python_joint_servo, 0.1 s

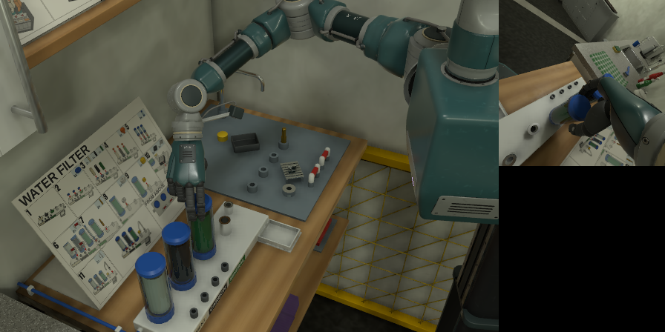R joints 88 46 -107 93 123 -52 -68, 501 -88 189, 0 0 -100, -13 99 0, 67, tips 15 6 125, 24 88 126, 7 88 126, -10 40 66, -21 39 59. Torso joints 852. Base. Camera 282 708 962, 10 -76 -64, -99 -12 -2
arm.servo_j([1.539, 0.803, -1.874, 1.628, 2.152, -0.901, -1.181])
arm.gripper.move(0.067)
arm.move_thumb(0.015, 0.006, 0.125)
arm.move_index(0.024, 0.088, 0.126)
arm.move_middle(0.007, 0.088, 0.126)
arm.move_ring(-0.010, 0.040, 0.066)
arm.move_little(-0.021, 0.039, 0.059)
torso.move(0.852)
base.move(0.000, 0.000, 0.000)

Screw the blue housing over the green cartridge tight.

arm.servo_j([1.479, 0.671, -1.781, 1.435, 2.205, -1.251, -1.615])
arm.move_index(0.024, 0.087, 0.126)
arm.move_little(-0.022, 0.039, 0.059)
